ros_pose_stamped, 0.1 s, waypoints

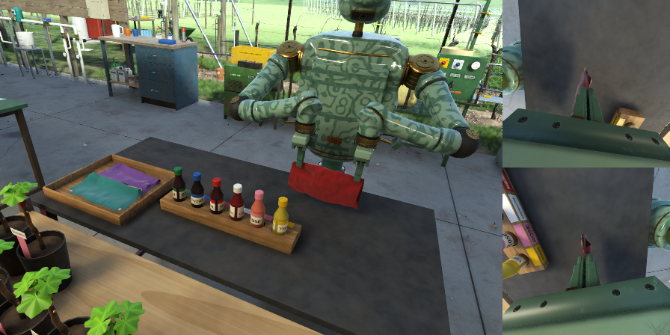R 366 -83 172, -1 0 -100, -100 3 1, 2. L 375 114 170, -1 0 -100, 100 -4 -1, 2. Base. Camera 1335 89 666, -83 -30 -48, -37 93 5
right_pose: {position: {x: 0.3660, y: -0.0835, z: 0.1721}, orientation: {x: 0.695, y: -0.719, z: -0.004, w: 0.001}}
right_gripper: {position: 0.0022}
left_pose: {position: {x: 0.3752, y: 0.1143, z: 0.1700}, orientation: {x: -0.722, y: -0.692, z: 0.004, w: 0.002}}
left_gripper: {position: 0.0020}
base: {forward: 0.0000, left: 0.0000, turn_left: 0.000}

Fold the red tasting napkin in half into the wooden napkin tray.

right_pose: {position: {x: 0.3655, y: -0.0835, z: 0.1717}, orientation: {x: 0.695, y: -0.719, z: -0.003, w: 0.003}}
right_gripper: {position: 0.0000}
left_pose: {position: {x: 0.3746, y: 0.1136, z: 0.1704}, orientation: {x: -0.722, y: -0.692, z: 0.003, w: 0.002}}
left_gripper: {position: 0.0000}
base: {forward: 0.0029, left: -0.1234, turn_left: -0.052}
